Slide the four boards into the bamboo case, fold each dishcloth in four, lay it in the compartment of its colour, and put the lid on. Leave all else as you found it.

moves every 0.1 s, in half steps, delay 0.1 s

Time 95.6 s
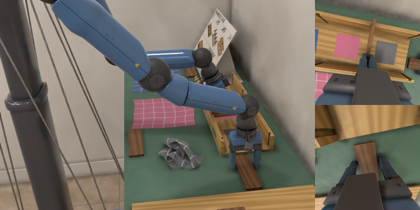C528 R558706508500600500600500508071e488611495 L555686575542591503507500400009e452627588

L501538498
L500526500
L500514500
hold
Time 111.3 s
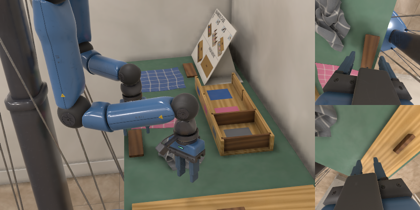C528 R509683470500600500576500435036e430631486 L465691546500600500400500493072e413629606

hold
hold
L500500500
hold
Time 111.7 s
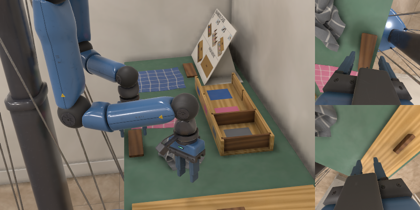C528 R509683469500600500576500435036e430631486 L464692546500600500400500493072e412629607

hold
L500524500
L500548500500498500500
L502548499
L502540499
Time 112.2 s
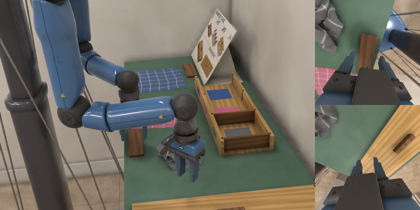C528 R509683470500600500576500435036e430631486 L463698546500600500400500492072e413629607

L500534500
L500526500
L500514500
hold
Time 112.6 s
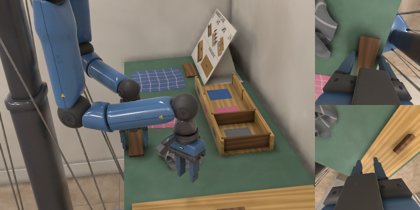C528 R509683470500600500576500435036e430631486 L464706546500600500400500492072e414630606

hold
L499500502500500500460
L499500502500500500460
L498500499500500500460
hold
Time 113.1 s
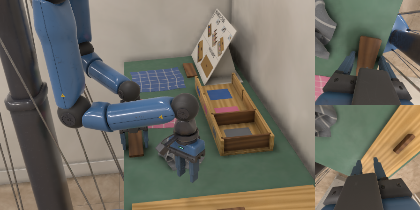C528 R509683470500600500576500435036e430631486 L464706546500600500400500492072e414630606

L500498500500500500460
L500498500500500500490
L500500500500500500490
L500500500500500500490
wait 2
